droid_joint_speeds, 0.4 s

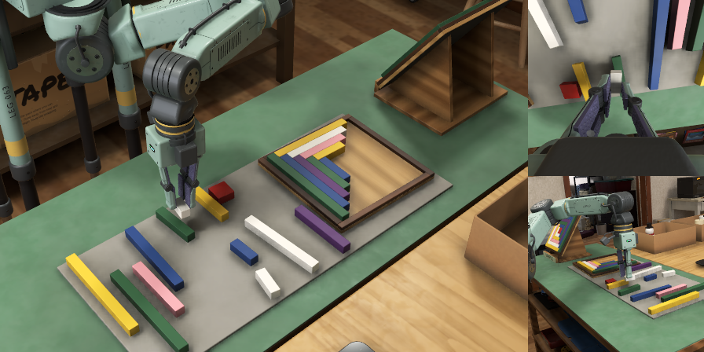R joints -59 104 74 125 -112 -92 -60, 593 -54 879, 0 -4 -100, -17 -99 4, 17. Torso joints 570. Base. Camera 1419 -580 1769, -57 50 -66, 66 75 0

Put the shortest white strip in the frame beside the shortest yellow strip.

[-0.32, -0.25, -0.07, -0.18, 0.06, -0.24, 1.21, 0.90, -0.001, 0.000, 0.000, 0.000]
